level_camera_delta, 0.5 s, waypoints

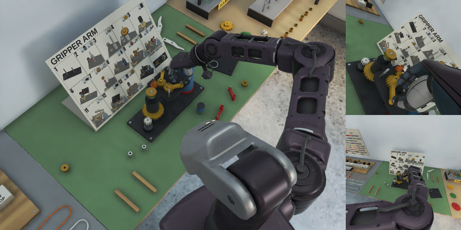R 21 841 660, -3 100 1, -97 -3 26, 22, tips 13 22 105, 20 56 105, 5 56 105, -8 34 55, -18 33 50. Base. Camera 1022, 0 85 53, 100 0 0

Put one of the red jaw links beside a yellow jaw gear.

R562499499499564499499t500500500i500500500m500500500r500500500l500500499 B500500500
